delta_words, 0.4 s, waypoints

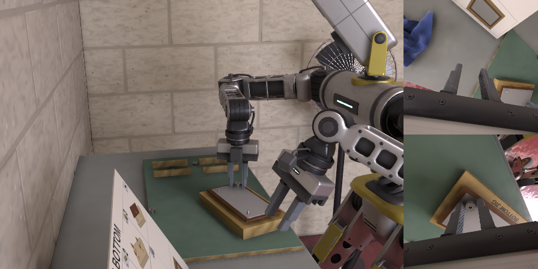R 93 518 1166, 0 100 -1, 98 0 -20, 25. L 140 419 775, -42 90 8, -44 -28 86, 33. Base. Camera 585, 0 31 95, 100 2 0

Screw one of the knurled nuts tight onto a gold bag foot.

R right 0 ccw 1 close 25 L right 0 B500500500
